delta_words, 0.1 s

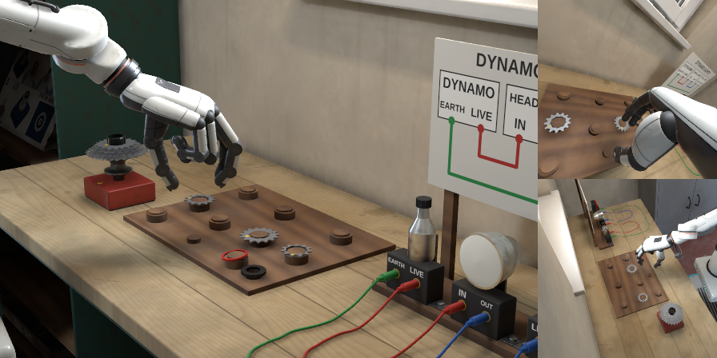R -124 455 1403, 13 99 9, 99 -14 1, 59, tips 21 26 177, 33 106 178, 9 107 178, -14 57 94, -30 55 84. Camera 581, 0 31 95, 100 1 0

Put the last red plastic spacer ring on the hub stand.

R right 30 down 13 near 43 tipnear 2 tipleft 1 open 1t500500500i500500500m500500500r500500499l500500500
